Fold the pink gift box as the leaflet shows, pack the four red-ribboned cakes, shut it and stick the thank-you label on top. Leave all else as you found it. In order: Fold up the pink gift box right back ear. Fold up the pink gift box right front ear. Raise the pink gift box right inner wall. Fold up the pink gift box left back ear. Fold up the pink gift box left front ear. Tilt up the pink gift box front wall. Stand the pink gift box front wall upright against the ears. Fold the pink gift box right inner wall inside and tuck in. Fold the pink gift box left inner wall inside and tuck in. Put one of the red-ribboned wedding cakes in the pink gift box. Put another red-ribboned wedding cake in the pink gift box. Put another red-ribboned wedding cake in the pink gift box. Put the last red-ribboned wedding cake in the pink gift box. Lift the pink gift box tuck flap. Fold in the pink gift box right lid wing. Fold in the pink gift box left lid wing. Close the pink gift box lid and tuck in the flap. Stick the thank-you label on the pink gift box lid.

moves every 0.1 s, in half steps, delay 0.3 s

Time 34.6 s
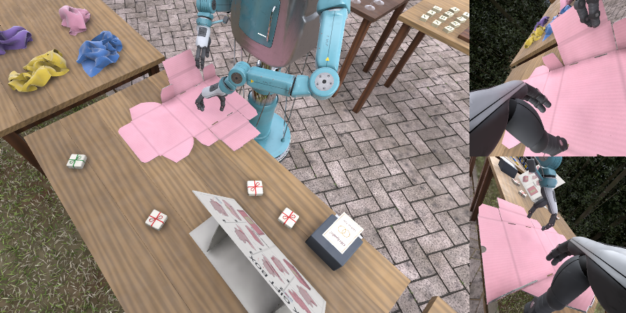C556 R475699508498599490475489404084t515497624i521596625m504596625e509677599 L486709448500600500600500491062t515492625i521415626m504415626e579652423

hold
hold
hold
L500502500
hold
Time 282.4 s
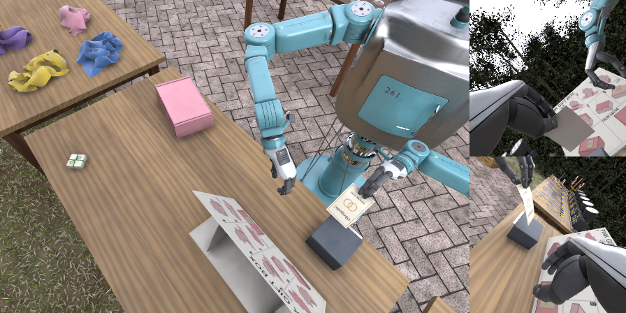C556 R538683353497600499543500410031t515524624i521570625m504570625e523631445 L597676340434553447541585533000t516458623i521448625m505447624e699664332

L498500501 B503438454
B502434452
B502432450
B502431449
B503431449
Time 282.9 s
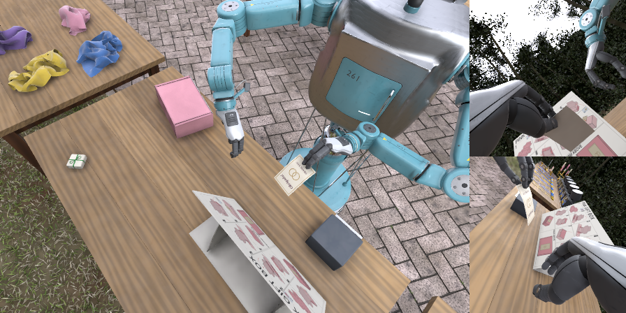C556 R502683387497600499529500404031t515524624i521570625m504570625e501631481 L558676366427553458546585526000t516458623i521448625m505447624e658664342

B503431450
B502433452
B502437454
Lt502489496m500503499 B502442457
B502447461
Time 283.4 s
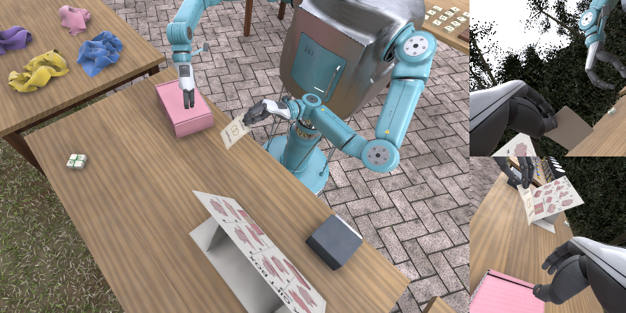C556 R463684438497600500510500401031t515524624i521570625m504570625e481631530 L514676407420553472550585517000t516458623i521448625m505447624e608664365

B502453465
B502460470
B502468476
B502477483
B502485489
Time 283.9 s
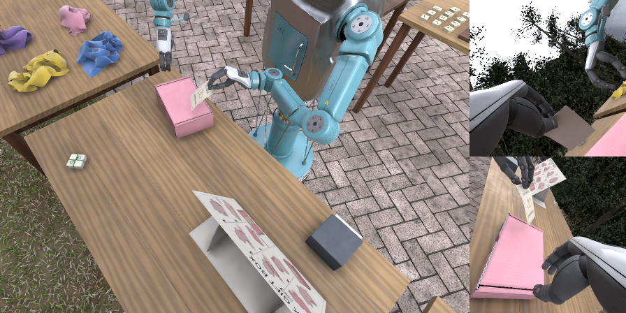C556 R440684486497600500495500400031t515524624i521570625m504570625e471631574 L485676447417553485552585509000t516458623i521448625m504447625e571664390

hold
hold
hold
hold
hold
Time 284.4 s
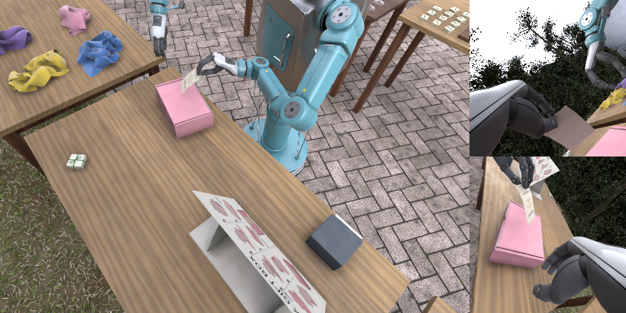C556 R433684504497600500489500401031t515524624i521570625m504570625e469631590 L475675462416553490553585506000t516458623i521448625m504447625e558664401

R493502477500496500500 L471512507500484500500
R490502450501492502500 L440522512500468500500
R487504439501492502500 L425528518500460500500
R488506440501492502500 L429528516500460500500e442528599
R492504439498492501500 L447528514500468500500
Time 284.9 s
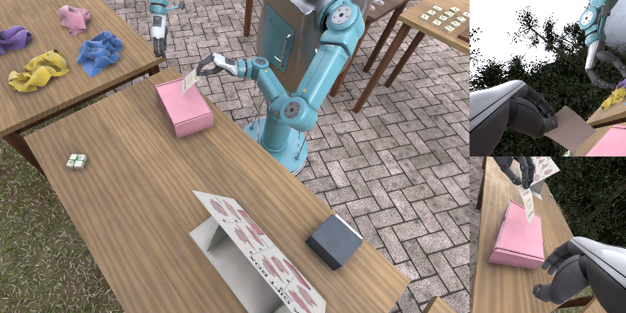C556 R433683502497600500490500401031t515524624i521570625m504570625e469631588 L474676462416553487552585508000t516458623i521448625m504447625e557665403

R495506438499490503500 L465528509500478500500
R500508440499490503500 L485530506m500504498
R508512443501490502500 L500532504
R515514445501492502500 L508532505
R522516445499492503500 L514530508
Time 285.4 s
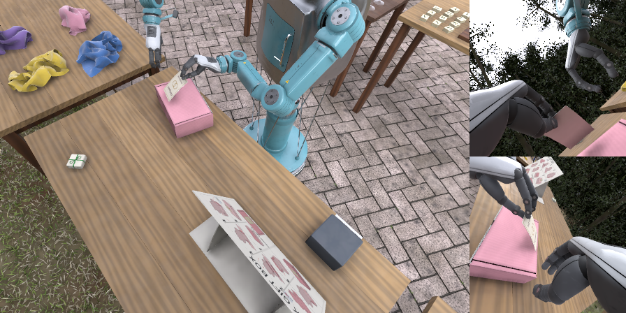C556 R430685486496600500498500400031t515524624i521570625m504570625e465633572 L459684464423553463547585523000t516458623i521448625m504447625e545672425

R525518448499490503500e501504457 L516528509
R527520449501490502500 L516528509
R530518450500492500500 L516528509499500503500
R533520451498492501500 L516532509496500506500e505510513
R531520452499492503500 L516532507495500508500
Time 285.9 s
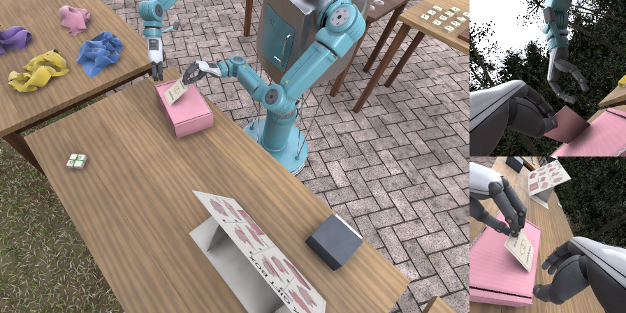C556 R434689471494600499506500400031t515524624i521570625m504570625e464635559 L460691466424553462547585523000t516458623i521448625m504447625e547675428

R530520454501492502500 L513528506497500508500
R518512469 L510518503
R506504489 L503508503499500503500
hold
hold
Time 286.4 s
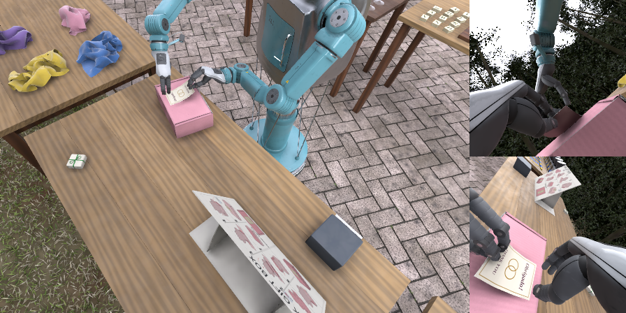C556 R442694459493600499514500401031t515524624i521570625m504570625e466638548 L464699468421548461543588521000t516458623i521448625m504447625e549678431

hold
hold
L500498500
L501498497
hold
hold
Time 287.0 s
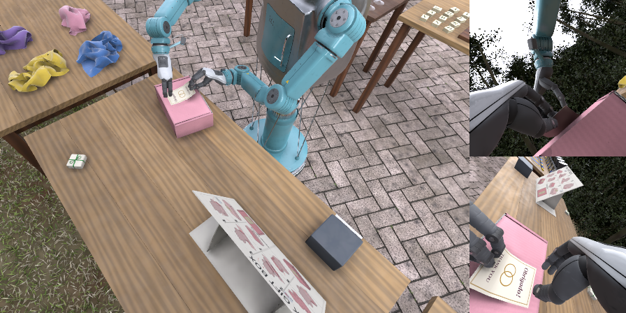C556 R443694457493600499514500401031t515524624i521570625m504570625e466638547 L465700468421547461542588521000t516458623i521448625m504447625e549679432

hold
R502514499 L498500494
R503530501500498500500 L497500493
R504538500
R503534501
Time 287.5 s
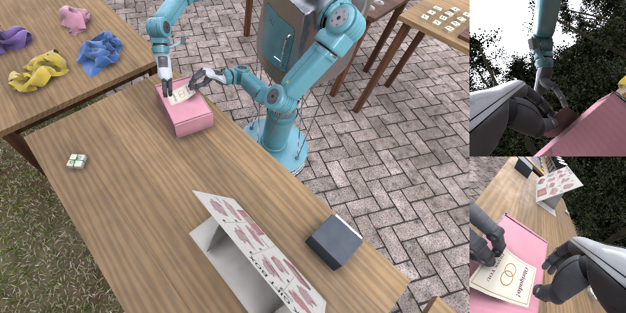C556 R443694457493600499514500401031t515524624i521570625m504570625e466638547 L465700468421547461542588521000t516458623i521448625m504447625e549679431

R501526502
R501520502
R500516500
R500514500 Lt501492497i499506498m500503498
R500514500500500500500 Lt500497499i500502499m500501499
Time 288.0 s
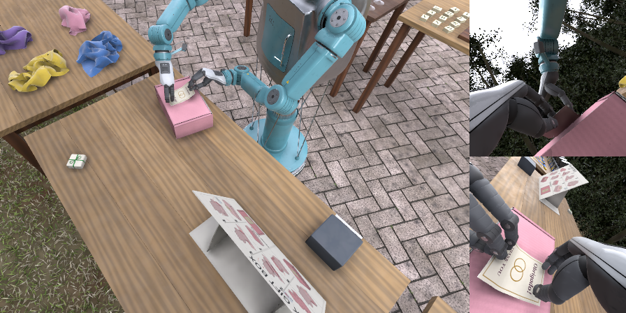C556 R444702458493600499515500401031t515524624i521570625m504570625e468642546 L464700467421547461542588521000t516458623i521448625m504447625e549678431

Lt500501500i500499500m500499500
Lt500501500i500499500m500499500
Ri500502501 Lt500502500i500498500m500498500
Rt499501500 Lt500503500i500497500m500497500
Ri501503501 Lt500507500i500494500m500494500
